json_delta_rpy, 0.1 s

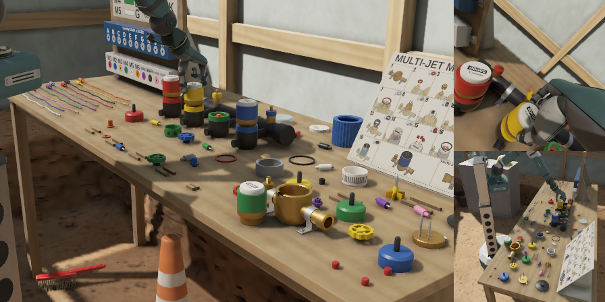R 621 -243 118, 4 6 -100, 86 -51 1, 33, tips 7 14 124, 15 78 125, 6 45 62. Base. Camera -943 -1024 504, 87 37 -32, 40 -92 1

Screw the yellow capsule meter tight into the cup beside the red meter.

{"arm": {"position": {"x": 0.0, "y": -0.4, "z": 0.1}, "rotation": {"roll": 0.5, "pitch": 0.0, "yaw": -0.6}, "grip": 0.19}}
